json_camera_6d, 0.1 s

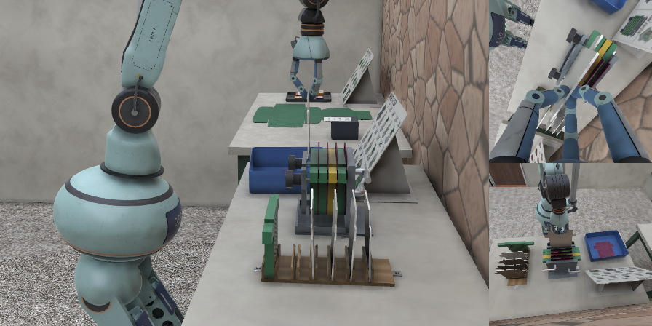R 169 -180 1712, -2 96 27, 99 4 -10, 1, tips 0 -10 147, 6 5 146, -6 5 146. Base. Camera 1429, -1 -96 -26
{"arm": {"position": [0.169, -0.180, 1.712], "rotation": [0.111, -0.266, 0.958, 0.994, 0.045, -0.103], "gripper": 0.001, "thumb": [0.000, -0.010, 0.147], "index": [0.006, 0.005, 0.146], "middle": [-0.006, 0.005, 0.146]}, "base": [0.000, 0.000, 0.000]}

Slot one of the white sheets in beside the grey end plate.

{"arm": {"position": [0.169, -0.175, 1.713], "rotation": [0.111, -0.265, 0.958, 0.994, 0.046, -0.103], "gripper": 0.000, "thumb": [0.000, 0.000, 0.142], "index": [-0.003, -0.002, 0.139], "middle": [0.004, -0.002, 0.139]}, "base": [0.000, 0.000, 0.000]}
